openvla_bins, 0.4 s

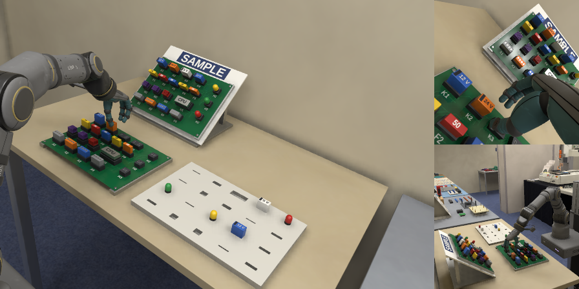R -283 -69 1048, -13 83 54, 56 -38 73, 28, tips 13 19 105, 20 59 105, 6 59 106. Base. Camera 581, 14 -84 -52

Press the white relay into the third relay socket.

187 156 91 127 129 128 112 128 128 128 128 128 128 128 128 128 128 128 128
